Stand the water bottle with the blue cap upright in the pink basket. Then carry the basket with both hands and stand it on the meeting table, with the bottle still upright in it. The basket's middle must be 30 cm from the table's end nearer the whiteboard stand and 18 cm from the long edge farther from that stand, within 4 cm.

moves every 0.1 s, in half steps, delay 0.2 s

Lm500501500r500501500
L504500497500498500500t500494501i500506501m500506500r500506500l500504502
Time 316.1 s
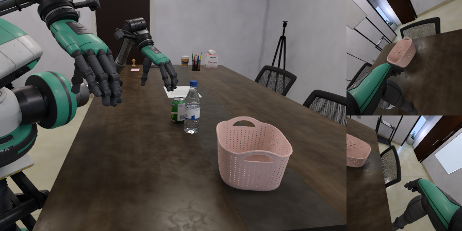C519 R462537377499600501583501444096t515488623i521606624m504606625r487607622l472604602e378523345 L486557480500600500417500556096t515512623i521394624m504394625r487393622l472396602e431568542

L509502491498496500500t500489501i500511501m500512500r500512500l500509504
L527508474496490501500t500488501i500512501m500512500r500512500
L550516454494482501500t500487500i500512500m500512500r500512500
L572522437492476501500t500488500i500511500m500512500r500512500l501505503
L580524428492476499500t500488500i500510500m500512500r500512500l501510503
L584526423492476499500t500496500i500501500m500501500r500506500l500510502
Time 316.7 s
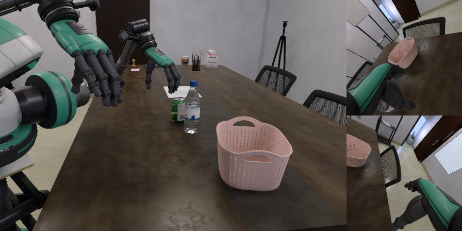C519 R462537377499600500583501444096t515488623i521606624m504606625r487607622l472604602e378523345 L491558476499600498414500550075t515498624i521409626m504408625r488408622l472404606e435567541

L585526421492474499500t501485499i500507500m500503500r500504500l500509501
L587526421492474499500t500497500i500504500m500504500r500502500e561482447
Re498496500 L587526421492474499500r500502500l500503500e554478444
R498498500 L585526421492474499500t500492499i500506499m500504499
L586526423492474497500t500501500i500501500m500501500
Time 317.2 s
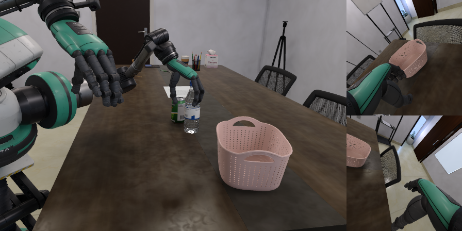C519 R462538377499600500583501444096t515488623i521606624m504606625r487607622l472604602e378523345 L512565456499600491405502531047t516482624i521421626m504419625r488419622l472417609e450563529

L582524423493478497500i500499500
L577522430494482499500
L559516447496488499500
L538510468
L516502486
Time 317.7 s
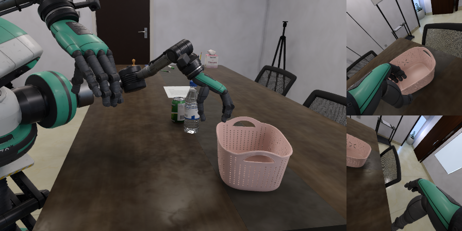C519 R462537377499600500583501444096t515488623i521606624m504606625r487607622l472604602e377523345 L533571437501599485401503511047t515484624i521422625m504421625r488420622l472419609e462558512

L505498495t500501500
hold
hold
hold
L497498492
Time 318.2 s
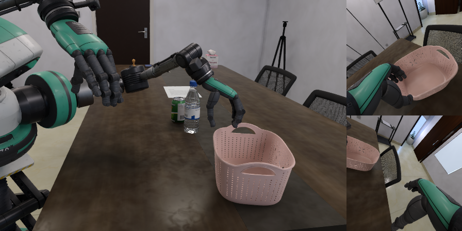C519 R462537377499600500583501444096t515488623i521606624m504606625r487607622l472604602e377523345 L538572432502599484400504509048t515485624i521421625m504421625r488420622l472419609e464557507

L493498483
L486498458501502504500
L480498434503504506500
L476498419
L475498423503502504500
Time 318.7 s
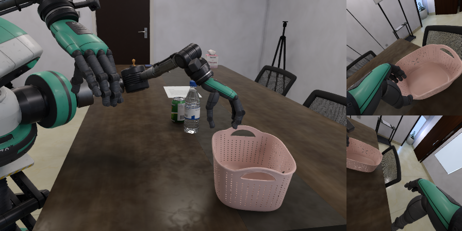C519 R462537377499600500583501444096t515488623i521606624m504606625r487607622l472604602e377523345 L537572429501599484400503509049t515485624i521421625m504421625r488420622l472419609e465557505

L482498446
L489498469
L496498488
L497498496
hold
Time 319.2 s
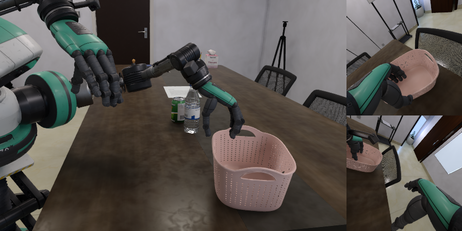C519 R462537377499600501583501444096t515488623i521606624m504606625r487607622l472604602e377523345 L532572413498599486401500511049t515485624i521421625m504421625r488420622l472419609e468553494

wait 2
L498510500
L494524499
L487554496
L483576492e496514525
L478586491
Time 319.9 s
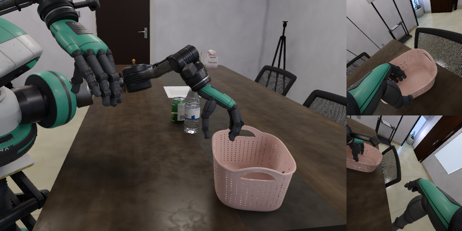C519 R462537377499600501583501444096t515488623i521606624m504606625r487607622l472604602e377523345 L531574412498599485401500511049t515485624i521421625m504421625r488420622l472419609e468554494

L475572494
L465546499e492500525
L456520506
L443502512498496500500
L435500514500492500500
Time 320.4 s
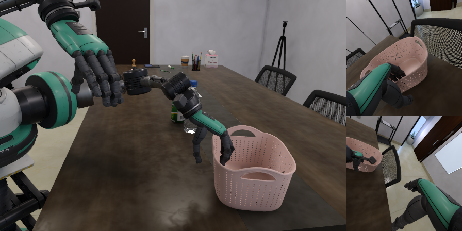C519 R462538377499600501583501444096t515488623i521606624m504606625r487607622l472604602e378523345 L525592411498599486401500511049t515485624i521421625m504421625r488420622l472419609e467557499

L437498513500488500500
L447498510500486500500
L467500507500488502500
L482500503500492502500
L492500501
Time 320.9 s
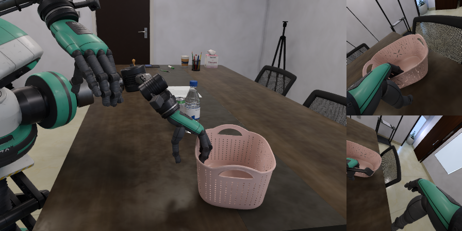C519 R462537377499600501583501444096t515488623i521606624m504606625r487607622l472604602e378523345 L511593414500599485400501503049t515485624i521421625m504421625r488420622l472419609e465556506

hold
Lr500501500
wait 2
L502484500t500506500i500495500m500495500r500495500l500495500
L502464500t500511500i500489500m500489500r500490500l501492500
L506428501t500516500i500485500m500484500r500483500l501489498
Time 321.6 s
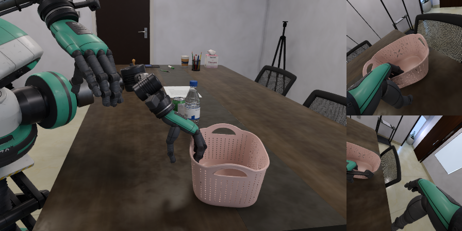C519 R462537377499600501583501444096t515488623i521606624m504606625r487607622l472604602e378523345 L509593414500599485400500500049t515485624i521421625m504421625r488420622l472419609e465555506

L509400507500498500500t500515500i500486500m500485500r500486500l500490497e499476490
L512386525498492498500r500491500
L510390543496486499500t500504500l500496499
L511396563493484497500l500497499
L513404577493482497500
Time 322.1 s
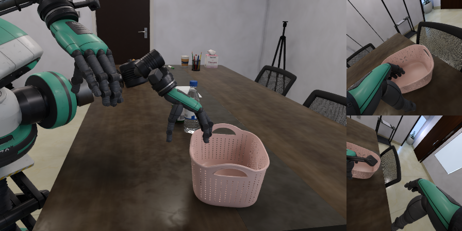C519 R462537377499600501583501444096t515488623i521606624m504606625r487607622l472604602e378523345 L510575416501599484400500498087t515504624i521402626m504402626r488402622l473404606e464550504

L512410585493482497500
L511418591494480499500e484496529
L508442598494478499500
L507470606493476497500
L506490610493476497500
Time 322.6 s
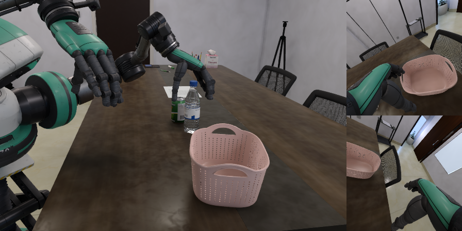C519 R462537377499600501583501444096t515488623i521606624m504606625r487607622l472604602e378523345 L514551435506598479402502482089t515505625i521402626m504401626r487401622l472401605e459546511

L506496612493476497500
L504500613493476497500
L504500611492476497500
L504500611492476497500
L504500611493476497500
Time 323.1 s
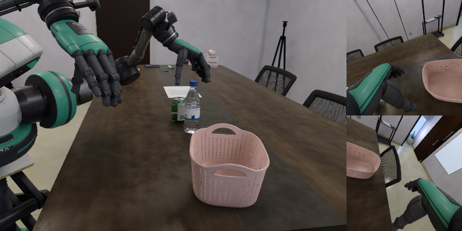C519 R462537377499600501583501444096t515488623i521606624m504606625r487607622l472604602e377523345 L516547462513596475408503462089t515505625i521402626m504401626r487401622l472401605e452553524

L504502611493476497500
L504502611493476497500
L504502611493474497500
L504500609493476497500
L503500603493480497500
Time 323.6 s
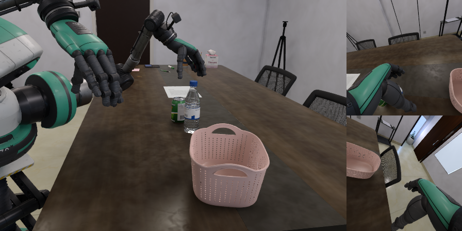C519 R462537377499600501583501444096t515488623i521606624m504606625r487607622l472604602e377523345 L518547490521593471418502443089t515505625i521402626m504401626r487401622l472401605e444562534

L503500592496484499500
L501500564
L501500536
L500500514
L501498504
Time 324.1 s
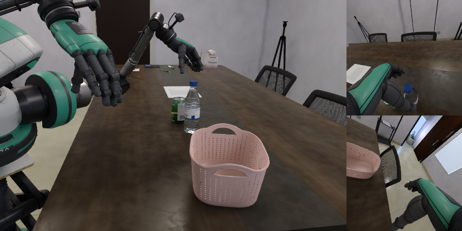C519 R462537377499600501583501444096t515488623i521606624m504606625r487607622l472604602e377523345 L519547514528592471427500431089t515505625i521402626m504401626r487401622l472401605e440568537

hold
hold
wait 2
L500504500t500498500i500502500m500502500r500502500l500502501
L502512502t500492500i500508500m500508500r500507500l500507503
L507528503t500489500i500511500m500511500r500511500l500510504
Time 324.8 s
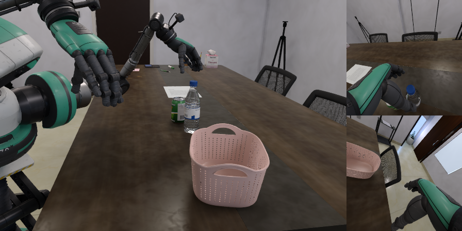C519 R462537377499600501583501444096t515488623i521606624m504606625r487607622l472604602e377523345 L519547515528592471427500431088t515505625i521402626m504401626r487401622l472401605e440569538

L510544503t500490500i500511500m500512500r500511500l500510503
L508554499t500490500i500511500m500512500r500511500l500511501e478524515
L506552497t500490500i500511500m500512500r500511500l500511500e476522514
L504538497t500490500i500511500m500512500r500512500l500509499e479516511
L502520498t500491500i500512500m500513500r500512500l500510500
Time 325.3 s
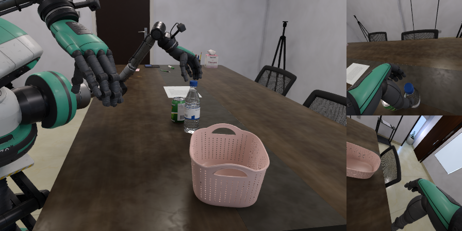C519 R462538377499600501583501444096t515488623i521606624m504606625r487607622l472604602e377523345 L521556515528592471427500431057t515490625i521418626m504418626r488417622l473418610e437573539

L500506498t500490500i500513500m500513500r500513500l500512500
Lt500490500i500513500m500513500r500513500l500512500
Lt500489500i500507500m500506500r500506499l500507500
Lt500499499i500503499m500501499r500507499l500506500
Lt500492498i500507498m500501499r500505500l500505500
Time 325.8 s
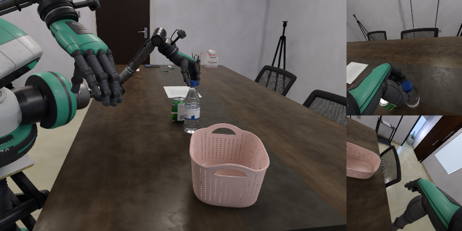C519 R462537377499600500583501444096t515488623i521606624m504606625r487607622l472604602e378523345 L522560515528592471427500431025t515477625i521435627m504438626r488437622l472435609e434575541

Lt501486496i499511496m500503498
L500494500t502480495i499513496m500504498
L498486500t502482495m500504498
L498470500t502481495i500515496m500506499r500502500l500502500
L498456500
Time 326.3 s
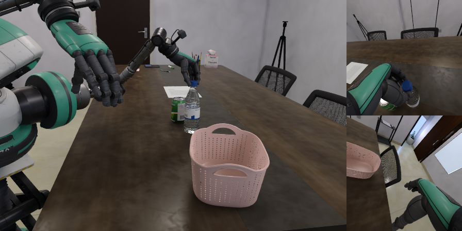C519 R462538377499600501583501444096t515488623i521606624m504606625r487607622l472604602e378523345 L522560515527592471427500431024t515475624i521435626m504438625r488442622l472441609e434575541

L498458498500500498500m501506498
L498470498
L498484500
Lt505481495m500504498
hold
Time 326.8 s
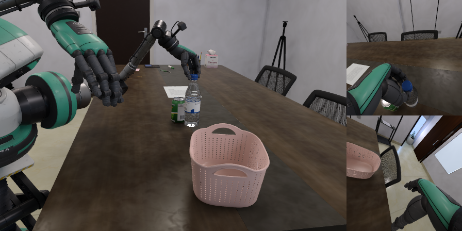C519 R462537377499600500583501444096t515488623i521606624m504606625r487607622l472604602e378523345 L522553515528592471427500431022t513475624i522436626m504440625r488444622l472443609e437571539

hold
hold
hold
L496494499
hold
